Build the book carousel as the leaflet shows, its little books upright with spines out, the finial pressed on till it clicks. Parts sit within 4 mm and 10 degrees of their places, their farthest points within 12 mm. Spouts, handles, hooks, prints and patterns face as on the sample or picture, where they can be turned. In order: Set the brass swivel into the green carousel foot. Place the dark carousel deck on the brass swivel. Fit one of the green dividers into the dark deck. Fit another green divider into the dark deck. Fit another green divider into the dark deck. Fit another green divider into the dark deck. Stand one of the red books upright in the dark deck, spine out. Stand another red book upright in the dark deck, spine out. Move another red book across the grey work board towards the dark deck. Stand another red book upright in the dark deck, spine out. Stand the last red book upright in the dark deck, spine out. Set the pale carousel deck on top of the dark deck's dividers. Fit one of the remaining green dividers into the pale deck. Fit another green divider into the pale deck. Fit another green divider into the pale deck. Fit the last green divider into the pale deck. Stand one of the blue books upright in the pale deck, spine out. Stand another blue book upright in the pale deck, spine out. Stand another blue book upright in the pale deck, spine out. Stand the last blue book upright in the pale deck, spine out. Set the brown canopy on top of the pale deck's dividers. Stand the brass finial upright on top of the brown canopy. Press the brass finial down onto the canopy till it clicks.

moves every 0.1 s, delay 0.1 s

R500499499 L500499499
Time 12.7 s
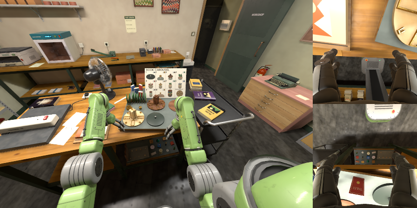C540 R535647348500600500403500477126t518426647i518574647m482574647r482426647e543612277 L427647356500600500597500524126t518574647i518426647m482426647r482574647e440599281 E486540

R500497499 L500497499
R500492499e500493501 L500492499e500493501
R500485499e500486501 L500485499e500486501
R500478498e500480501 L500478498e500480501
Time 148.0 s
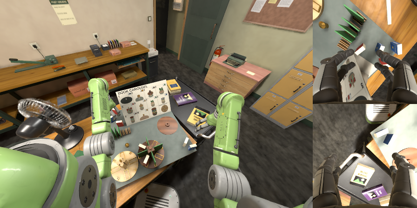C548 R581646326500600500402500518126t518426647i518574647m482574647r482426647e559609256 L425652358499600496409500542053t519535647i518465647m482466647r482534647e445608287 E510548

L514515488495466502500e505504497
L511515490495469501500e503504499
L507517492496473500500e501506500
L504515495497479500500e500505501
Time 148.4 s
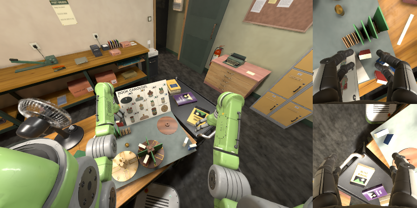C548 R581645326500600500402500518126t518426647i518574647m482574647r482426647e559609257 L430658354500599489400500498054t519535647i518465647m482465646r482535647e446610287 E510548

L501513497498485500500e499503502
L500510499499492500500
L500508499
L501504499
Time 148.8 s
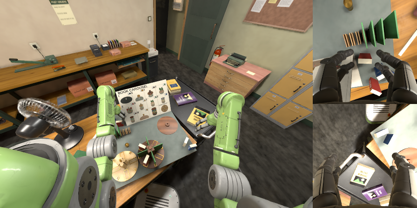C548 R581645326500600500402500518126t518426647i518574647m482574647r482426647e559608257 L430663353502599487401500484054t519535647i518465647m482465646r482535647e446612287 E510548

hold
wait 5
L499500498
hold
hold
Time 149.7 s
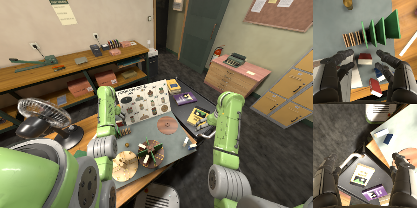C548 R581645326500600500402500518126t518426647i518574647m482574647r482426647e559608257 L430664353502599487401500484054t519535647i518465647m482465646r482535647e446612287 E510548

hold
L499503500
L499506500
L499508500
L499507500
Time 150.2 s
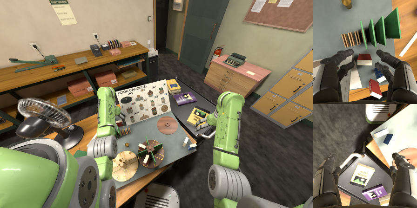C548 R581645326500600500402500518126t518426647i518574647m482574647r482426647e559608257 L430665354502599487401500484054t519535647i518465647m482465646r482535647e446613287 E510548

L499508499
L500508499
L501509499
L500508499
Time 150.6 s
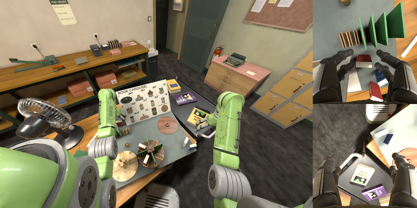C548 R581645326500600500402500518126t518426647i518574647m482574647r482426647e559608257 L430669354502599487401500484054t519535647i518465647m482465646r482535647e446615287 E510548

L500505499
hold
hold
hold
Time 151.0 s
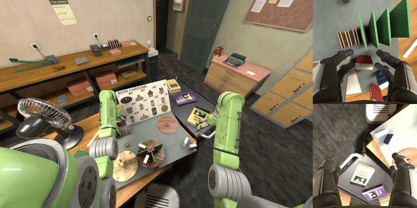C548 R581645326500600500402500518126t518426647i518574647m482574647r482426647e559608257 L430671354502599487401500484054t519535647i518465647m482465646r482535647e446616287 E510548

Lt500495500i500505500m500505500r500495500
hold
Lt500495500i500506500m500505500r500495500
Lt500496500i500505500m500505500r500495500
Lt500492498i500511497m500511497r500489497
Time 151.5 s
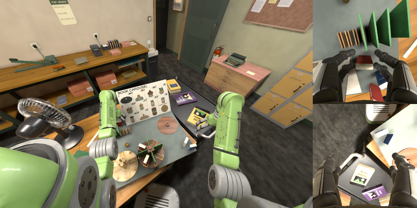C548 R581645326500600500402500518126t518426647i518574647m482574647r482426647e559608257 L430671354502599487401500484042t519529647i518471647m482470647r482529647e446616287 E510548

Lt500498500i500502500m500502500r500498500
Lt500493498i500510497m500511497r500489497
Lt500502501i500497501m500502500r500499500
L500494498m500502500r500498500
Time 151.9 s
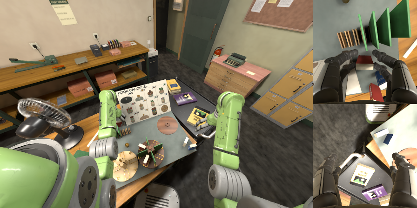C548 R581645326500600500402500518126t518426647i518574647m482574647r482426647e559608257 L430671354502599487401500484028t519523645i518479645m482472646r482528646e446616287 E510548

L500484498
L504477498m500503500r500497500
L509474497
L517478494m500504500r500496500
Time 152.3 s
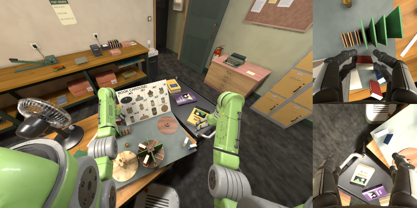C548 R581645326500600500402500518126t518426647i518574647m482574647r482426647e559608257 L431663353502599487401500484037t519526647i518474646m482471647r482529647e446612286 E510548

L527486491
L537494491m500505500
L546502491499500499500r500495499
L551507490m500505499
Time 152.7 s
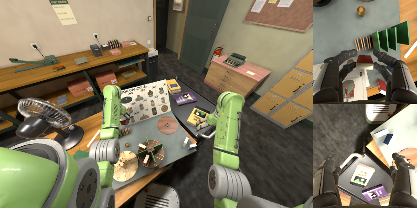C548 R581645326500600500402500518126t518426647i518574647m482574647r482426647e559608257 L443660351502599487401499484037t519526647i518474646m482472647r482529647e450611284 E510548

L552509489e515505489
L551509486m500505498r500494498e514504488
L551506483m500506498
L547504481
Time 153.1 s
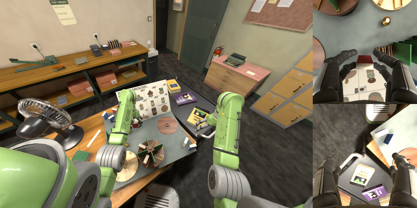C548 R581645326500600500402500518126t518426647i518574647m482574647r482426647e559609257 L468664345502599486401499484037t519526647i518474646m482472647r482528647e457615277 E510548

L540501482
L530502485r500493498
L519503489
L510504494m500507498e502500497
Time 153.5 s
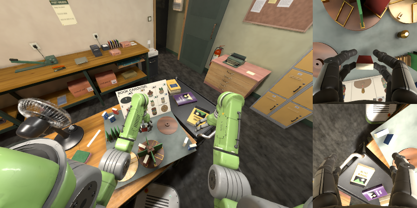C548 R581645326500600500402500518126t518426647i518574647m482574647r482426647e559609257 L481665339502599487401500484037t519526647i518474646m482472647r482528646e460618274 E510548

L504507497r500493499e500498498
L501506499
L499503499m500508498
L499500499
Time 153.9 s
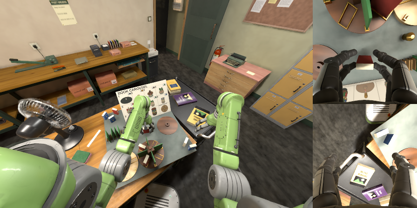C548 R581646326500600500402500518126t518426647i518574647m482574647r482426647e559609257 L483668338502599486401500484037t519526647i518474646m482472646r482528647e460618273 E510548

Lr500492498
hold
Lr500491498
Lm500508499
hold
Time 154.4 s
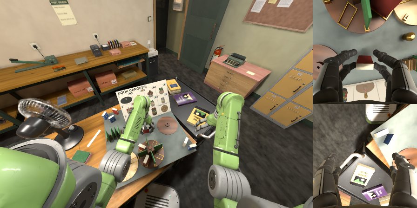C548 R581646326500600500402500518126t518426647i518574647m482574647r482426647e559609257 L483668338502599486401500484037t519526647i518474646m482472646r482528647e460618273 E510548

Lm500509499r500491498
Lm500509498
L499501499500500501500r500490498
L499503499499500501500
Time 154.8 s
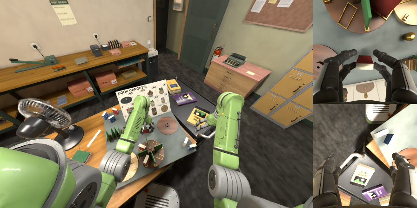C548 R581646326500600500402500518126t518426647i518574647m482574647r482426647e559609257 L483668338502599486401500484037t519526647i518474646m482472647r482528647e460618273 E510548

L500503499m500510498
L500502499
L500503499
L499504499m500510497
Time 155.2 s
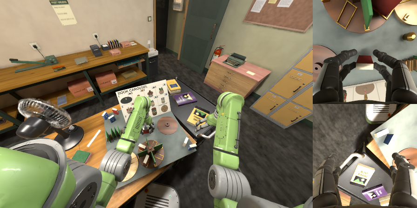C548 R581646326500600500402500518126t518426647i518574647m482574647r482426647e559609257 L483670338501599485401499484037t519526647i518474646m482472647r482528647e461618274 E510548

L499504499r500489498
L500503499
L500503499
L500502499m500511497
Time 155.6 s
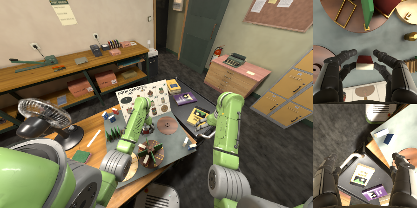C548 R581646326500600500402500518126t518426647i518574647m482574647r482426647e559609257 L483672338501599485401499484037t519526647i518474646m482472647r482528647e461619274 E510548

hold
hold
L499501499t500506500i500494500m500505498r500494498
Lt500510500i500490500m500500499r500499498
Lm500498499r500501498
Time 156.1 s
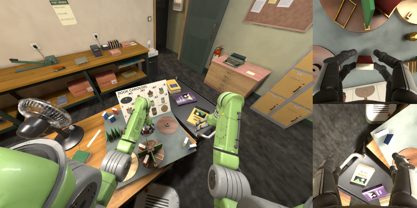C548 R581646326500600500402500518126t518426647i518574647m482574647r482426647e559609257 L483672338501599486401499484046t519532647i518469647m482471646r482528646e461620274 E510548

Li500495500m500498500r500502499
Lt500501500m500497500r500503500
Lm500496500r500504500
L500495499m500495501r500505501
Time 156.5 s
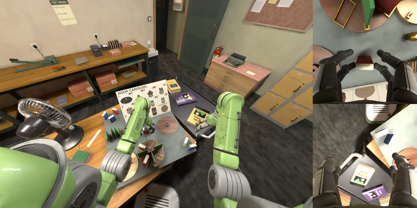C548 R581646326500600500402500518126t518426647i518574647m482574647r482426647e559609257 L483672338502599485401499484055t519536647i518465646m482468646r482531645e461620273 E510548

L500488499m500496501r500505501
L500482499
L499478499
L499478499m500499500
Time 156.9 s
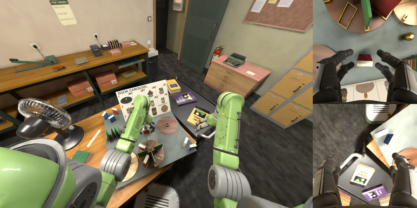C548 R581646326500600500402500518126t518426647i518574647m482574647r482426647e559609257 L483667338502599486401499484055t519536647i518465646m482465647r482535646e461617274 E510548

L499482499
L500489499
L500495499
hold
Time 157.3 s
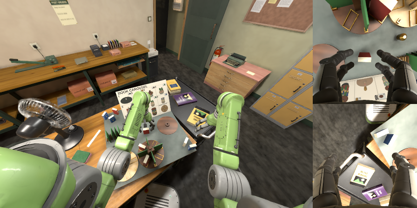C548 R581646326500600500402500518126t518426647i518574647m482574647r482426647e559609257 L483661338502599485401499484055t519536647i518465646m482464647r482536646e461613274 E510548

hold
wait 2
L490498501501505500500t500494500i500505500m500506500r500495500
L480497504503511500500t500489500i500511500m500511500r500489500
Re500499501 L468496508506518500500t500488500i500512500m500512500r500488500e492506496
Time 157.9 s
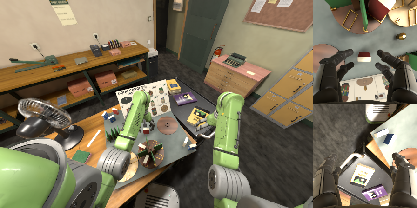C548 R581646326500600500402500518126t518426647i518574647m482574647r482426647e559609257 L480660339501599486401499489050t519533647i518466647m482467647r482534646e460612273 E510548

Re500498501 L459495511508524500500t500497499i500504499m500504499r500496499e491511493
Re500498501 L453495512510529501500t500487496i500519495m500519495r500482495e490512492
L453496512511533501500t500497500i500503500m500503500r500496500
L454497513510534502500t500491498i500513497m500513497r500487497
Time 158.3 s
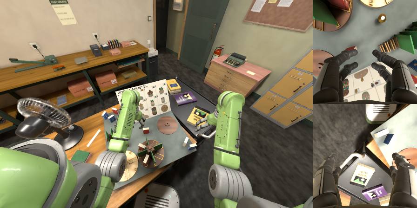C548 R581645326500600500402500518126t518426647i518574647m482574647r482426647e559607257 L462658344498600499403499526023t519520645i518481645m482481645r482519644e455616270 E510548

L455497514509534503500t500503502i500495502m500495502r500505502
L456496515507535503500r500504502e490503505
L457497516505536502500e489500510
L458498519503536501500r500503501e487495516
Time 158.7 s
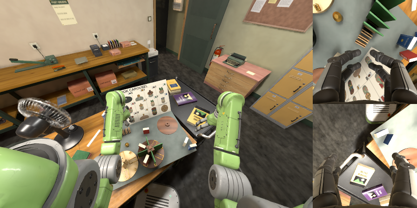C548 R581645326500600500402500518126t518426647i518574647m482574647r482426647e559608257 L443656352499599512429491569025t519521646i518480646m482480646r482520646e451616272 E510548

L459500521502536501500t500501500e484492523
L460501524500536500500
L462502528499535499500
L467503533497534498500
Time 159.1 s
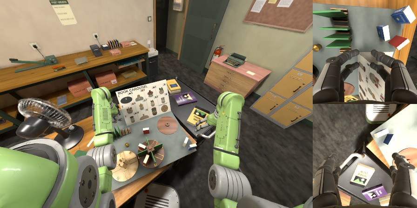C548 R581645326500600500402500518126t518426647i518574647m482574647r482426647e559608257 L426657361506599511473491596027t519522646i518479646m482479646r482522647e443611285 E510548

L474505537495532497500
L485504540495528496500
Re500499501 L494503540496525496500e483475554
L502502533498520497500e490483544
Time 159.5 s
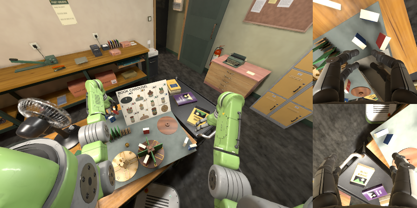C548 R581645326500600500402500518126t518426647i518574647m482574647r482426647e559608256 L417660377515599499517498599027t519522646i518479646m482478646r482522647e434599307 E510548

Re500500502 L506502524499514498500e496490532
L507503513500508499500
L505504505501504500500
L503505500
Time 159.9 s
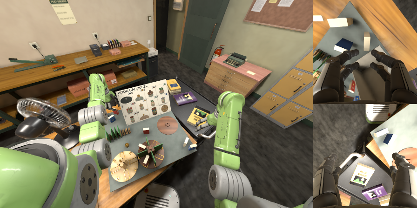C548 R581645326500600500402500518126t518426647i518574647m482574647r482426647e559607256 L418661386517598494535500594027t519522646i518479646m482478646r482522647e432596316 E510548

L502504499
L501503499
hold
hold
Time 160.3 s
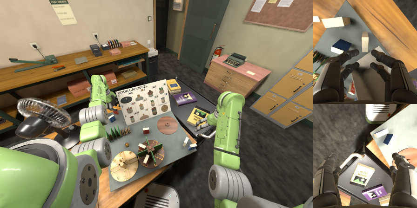C548 R581645326500600500402500518126t518426647i518574647m482574647r482426647e559607256 L419663387517598494536500593027t519522646i518479646m482478646r482522647e432597317 E510548

hold
hold
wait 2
L501498498
hold
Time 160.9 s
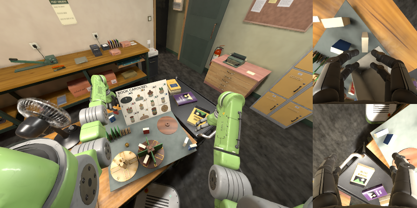C548 R581645326500600500402500518126t518426647i518574647m482574647r482426647e559607256 L419663386517598494536499593027t519522646i518479646m482478646r482522647e432597316 E510548

L501499498
hold
hold
L502502498
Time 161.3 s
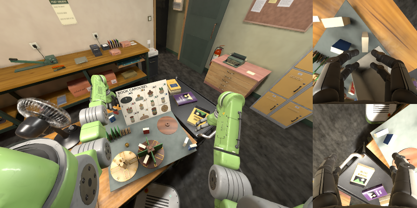C548 R581645326500600500402500518126t518426647i518574647m482574647r482426647e559607256 L419663386517598494536499593027t519522646i518479646m482478646r482522647e432597316 E510548

L502506498499499501500
L502509498
L501509498
L501509498500500500500
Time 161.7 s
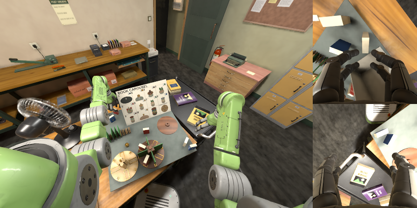C548 R581645326500600500402500518126t518426647i518574647m482574647r482426647e559607256 L419666386516598493535501594027t519522646i518479646m482478646r482522647e433598317 E510548

L501509498
L501508499
L501506499
L501502499
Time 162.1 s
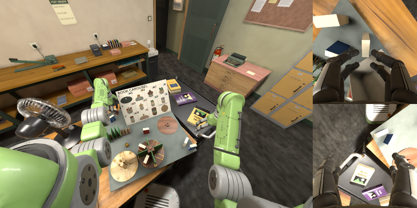C548 R581645326500600500402500518126t518426647i518574647m482574647r482426647e559607256 L419670386516598493535501594027t519522646i518479646m482478646r482522647e433600317 E510548

hold
hold
Lt500498500i500502500m500502500r500497500
L500499498t500495500i500504500m500504500r500495500
hold
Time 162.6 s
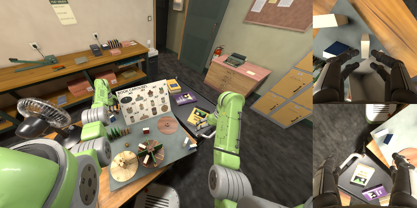C548 R581645326500600500402500518126t518426647i518574647m482574647r482426647e559607256 L419671386516598493535501594024t519520646i518480646m482480646r482520647e433600317 E510548

Lt500495500i500504500m500504500r500495500
Lt500495500i500504500m500504500r500495500
Lt500495500i500504500m500504500r500495500
Lt500495500i500504500m500504500r500495500
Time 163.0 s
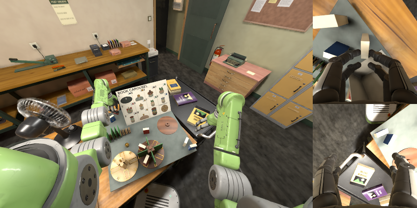C548 R581645326500600500402500518126t518426647i518574647m482574647r482426647e559607256 L419671386516598493535501594015t519514647i518483647m482485646r482514647e433600317 E510548

Lt500501500i500499500m500504500r500495500
Lm500504500r500495500
Lm500504500r500495500
Lm500504500r500495500
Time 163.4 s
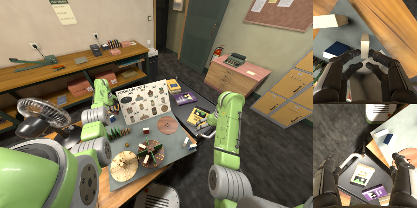C548 R581645326500600500402500518126t518426647i518574647m482574647r482426647e559607256 L419671386516598493535501594017t519515647i518483647m482489646r482509647e433600317 E510548

Lm500504500r500495500
Lm500505500
Lm500505500
Lt500496499i500505499m500504498r500495498
Lt500491497i500512496m500510495r500488494
Lt500498500i500501500m500503499r500498499
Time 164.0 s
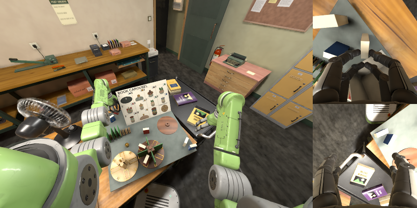C548 R581645326500600500402500518126t518426647i518574647m482574647r482426647e559607256 L419671386516598493535501594014t519514647i518484646m482493647r482505647e433600317 E510548

Lt500497498i500505498m500508497r500493496
Lt500492497i500511496m500514494r500487494
Lt500489495i500517493m500518491r500481491
Lr500482491
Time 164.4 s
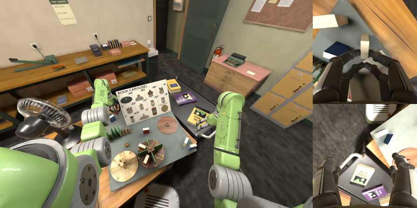C548 R581645326500600500402500518126t518426647i518574647m482574647r482426647e559607256 L419671386516598493535501594012t519513646i518485646m482494647r482505647e433600317 E510548

hold
L501498498
L501493498
L500487497501499500500
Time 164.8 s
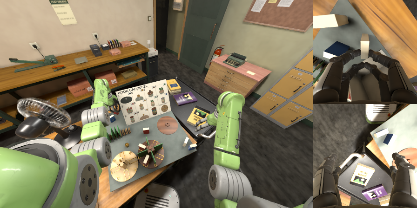C548 R581645326500600500402500518126t518426647i518574647m482574647r482426647e559607256 L419670386516598493535501594012t519513646i518485646m482494647r482504647e433600317 E510548

L498481492504496500500
L496476485507492500500
L496469477511487500500e505524459
L500463471515483500500e509528450
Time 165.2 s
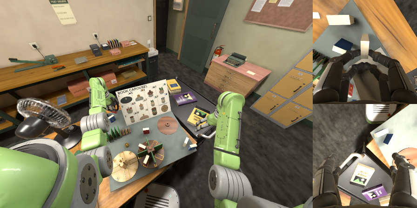C548 R581645326500600500402500518126t518426647i518574647m482574647r482426647e559607256 L418660381516599505524491597012t519513646i518485646m482494647r482504647e434606305 E510548

L507461467515481500500e514525449
L513461467512481500500e516518455
L515467472508484500500e514511466
L514473478505488500500e511504476
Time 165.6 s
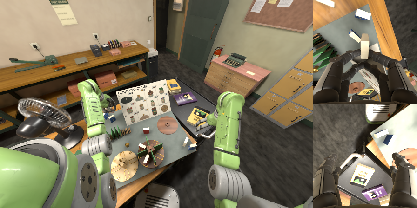C548 R581645326500600500402500518126t518426647i518574647m482574647r482426647e559608257 L421646371511596527500473596012t519513646i518485646m482494647r482504647e439614289 E510548

L511480484501494499500e507499487
L507487489499498499500
L503494494
L501497497
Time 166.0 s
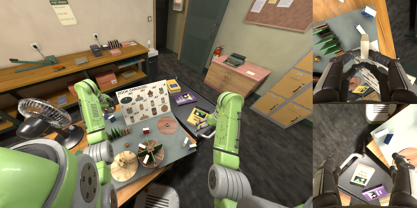C548 R581646326500600500402500518126t518426647i518574647m482574647r482426647e559608257 L424639364509595530492471595012t519513646i518485646m482494647r482504647e442615281 E510548

hold
hold
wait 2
L500500500
hold
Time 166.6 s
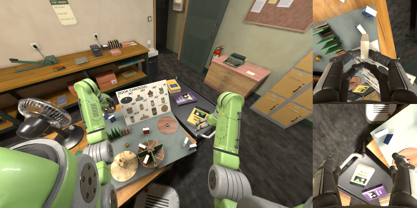C548 R581646326500600500402500518126t518426647i518574647m482574647r482426647e559608257 L424639364510595529493471596012t519513646i518485646m482494647r482504647e442615282 E510548

hold
hold
hold
B495495500
